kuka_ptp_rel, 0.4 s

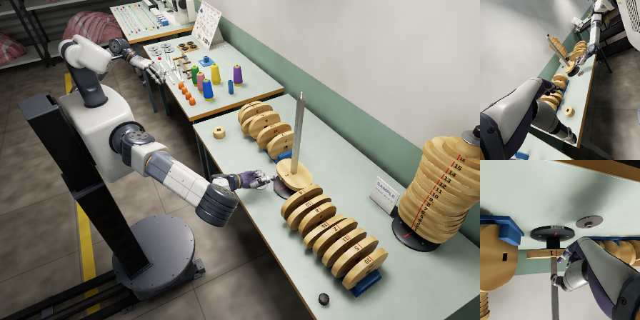R joints 70 81 -120 126 -31 -68 -24, 477 -438 116, 78 -58 24, 49 33 -81, 16, tips 15 25 125, 15 68 125, 6 44 72, -10 41 64, -21 39 58. L joints 6 69 26 130 121 -78 -26, 355 251 334, 12 -32 -94, -32 88 -34, 96, tips 15 12 123, 21 -106 124, 4 -106 125, -13 -107 122, -28 -104 102. Torso joints 593. Base. Camera -110 -998 998, 44 58 -69, 76 -65 -6

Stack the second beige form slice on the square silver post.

R: PTP_REL {A1 -2.13, A2 -2.43, A3 5.72, A4 1.40, A5 3.66, A6 -14.76, A7 20.47}
R: GRIP(15.8)
R: SET_middle({middle_x 0.1, middle_y -0.9, middle_z 2.2})
R: SET_ring({ring_x 0.0, ring_y -1.2, ring_z 1.5})
